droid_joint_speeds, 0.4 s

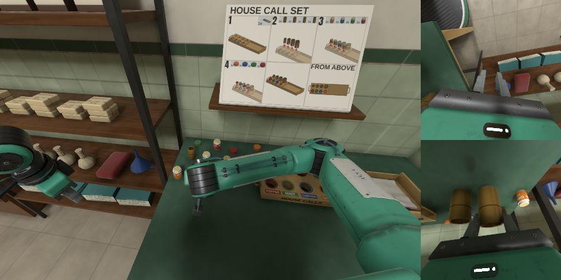R joints 72 24 -89 125 33 -103 99, 515 -35 925, 64 -5 -76, 9 100 1, 48. L joints 111 76 -107 132 90 -84 19, 438 340 999, 13 -1 -99, 59 81 7, 24. Torso joints 615. Base. Head -8 40. Camera 139 -10 1415, 76 -11 -64, -14 -99 0

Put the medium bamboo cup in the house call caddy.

[0.01, 0.35, 0.00, 0.40, 0.01, 0.01, -0.02, 0.59, 0.00, 0.00, 0.00, 0.00, 0.00, 0.00, 0.00, 0.78, 0.001, 0.000, 0.000, 0.000, 0.00, 0.00]
